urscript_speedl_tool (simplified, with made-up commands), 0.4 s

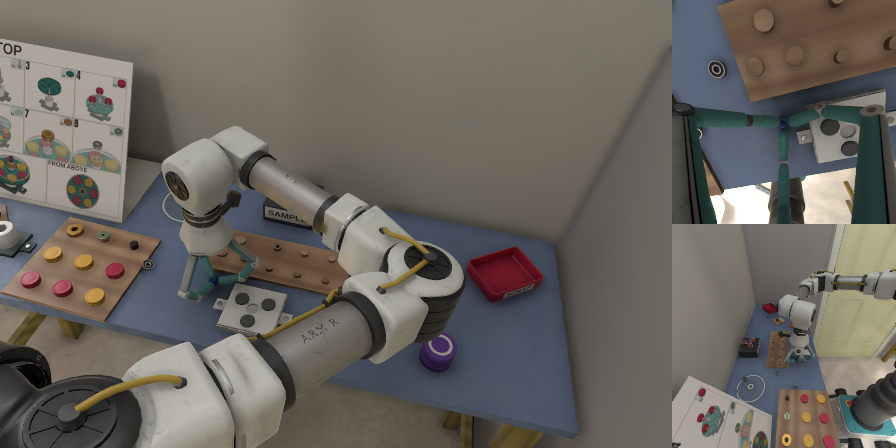R -163 777 596, 0 100 6, 55 4 -83, 13, tips 0 -13 167, 11 7 167, -11 6 167. Base. Camera 1573, 6 70 71, 100 -8 0

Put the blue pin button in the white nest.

speedl(in_tool([0.079, 0.143, -0.037, -0.01, -0.01, 0.59]), a=5)
rq_move(255)
set_thumb([0.000, 0.010, -0.007])
set_index([-0.010, -0.005, -0.005])
set_middle([0.010, -0.005, -0.005])
set_base([0.000, 0.000, 0.000])
